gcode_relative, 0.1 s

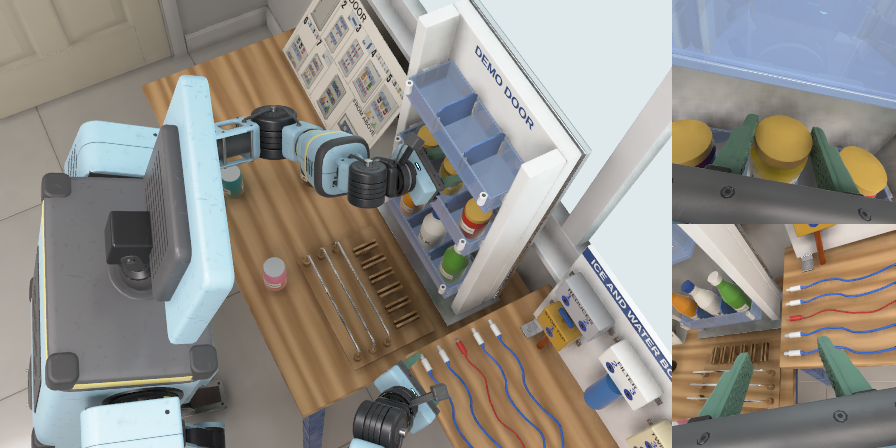R 533 -176 307, 58 47 -66, 47 -86 -21, 65. L 662 190 422, 92 23 -31, 24 -97 0, 51. Base. Camera 253 -499 1712, 11 42 -90, 98 -18 4

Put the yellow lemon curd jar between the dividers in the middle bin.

T2 G91 G1 X0.3 Y0.0 Z-8.5 A0.1 B0.0 C0.7 S40.6
